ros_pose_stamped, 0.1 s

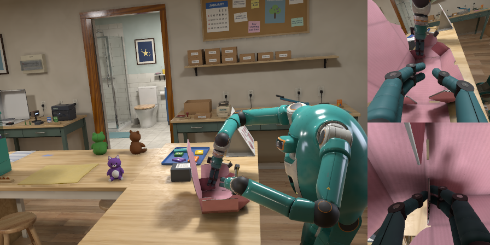R 510 -112 49, 30 1 -95, -4 100 0, 0, tips 0 -8 145, 12 8 146, -12 6 147. L 428 114 132, 13 -94 -33, -97 -5 -26, 13, tips 0 15 145, 12 -15 147, -12 -14 147. Base. Camera 523 1587 732, 6 -98 -21, -100 -4 -8
right_pose: {position: {x: 0.5100, y: -0.1117, z: 0.0485}, orientation: {x: -0.022, y: 0.988, z: 0.003, w: 0.153}}
right_gripper: {position: 0.0000}
right_thumb: {thumb_x: 0.0000, thumb_y: -0.0081, thumb_z: 0.1445}
right_index: {index_x: 0.0115, index_y: 0.0077, index_z: 0.1463}
right_middle: {middle_x: -0.0115, middle_y: 0.0058, middle_z: 0.1465}
left_pose: {position: {x: 0.4281, y: 0.1144, z: 0.1318}, orientation: {x: 0.536, y: -0.614, z: 0.486, w: 0.316}}
left_gripper: {position: 0.0128}
left_thumb: {thumb_x: 0.0000, thumb_y: 0.0154, thumb_z: 0.1454}
left_index: {index_x: 0.0115, index_y: -0.0145, index_z: 0.1466}
left_middle: {middle_x: -0.0115, middle_y: -0.0145, middle_z: 0.1468}
base: {forward: 0.0000, left: 0.0000, turn_left: 0.000}

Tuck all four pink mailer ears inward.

right_pose: {position: {x: 0.5098, y: -0.1123, z: 0.0440}, orientation: {x: -0.022, y: 0.989, z: 0.002, w: 0.147}}
right_thumb: {thumb_x: 0.0000, thumb_y: 0.0023, thumb_z: 0.1402}
right_index: {index_x: 0.0115, index_y: -0.0050, index_z: 0.1396}
right_middle: {middle_x: -0.0115, middle_y: -0.0035, middle_z: 0.1422}
left_pose: {position: {x: 0.4275, y: 0.1156, z: 0.1240}, orientation: {x: 0.528, y: -0.613, z: 0.493, w: 0.321}}
left_gripper: {position: 0.0134}
left_thumb: {thumb_x: 0.0000, thumb_y: 0.0157, thumb_z: 0.1455}
left_index: {index_x: 0.0115, index_y: -0.0141, index_z: 0.1468}
left_middle: {middle_x: -0.0115, middle_y: -0.0148, middle_z: 0.1469}
base: {forward: -0.0001, left: -0.0001, turn_left: 0.000}
